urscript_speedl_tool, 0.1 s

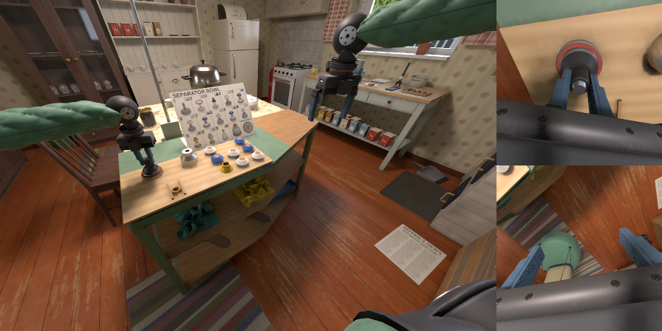R 265 208 536, 0 100 0, 97 0 23, 110. L -408 400 536, 0 100 0, 98 0 22, 25. Camera 1262, 0 62 79, 100 0 0

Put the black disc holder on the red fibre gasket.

speedl(in_tool([0.000, 0.000, 0.000, 0.00, 0.00, 0.00]), a=5) # right
rq_move(0) # right
speedl(in_tool([0.001, -0.001, 0.020, 0.00, 0.00, 0.00]), a=5) # left
rq_move(220) # left
